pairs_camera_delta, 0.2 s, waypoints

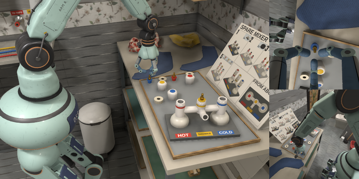R 70 -81 1177, 5 83 55, 100 -1 -7, 22, tips 0 -19 132, 17 10 132, -17 10 133. Base. Camera 645, -6 -84 -54

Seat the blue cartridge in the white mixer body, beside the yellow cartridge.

position x=+3 y=+12 z=+8 grip=+1 thumb thumb_x=+0 thumb_y=+0 thumb_z=+0 index index_x=+0 index_y=+0 index_z=+0 middle middle_x=+0 middle_y=+0 middle_z=+0
